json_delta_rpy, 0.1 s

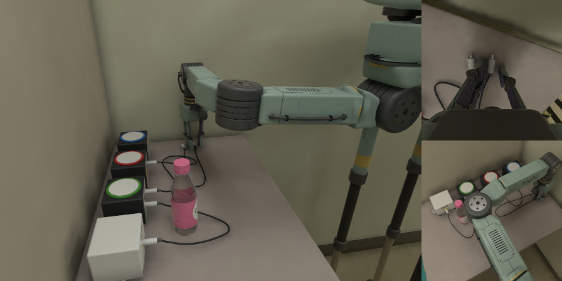R 607 -385 19, 0 0 -100, -98 -20 0, 27. Base. Camera 792 509 464, -24 -87 -43, -96 27 -1

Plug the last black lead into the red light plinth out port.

{"arm": {"grip": 0.00}}
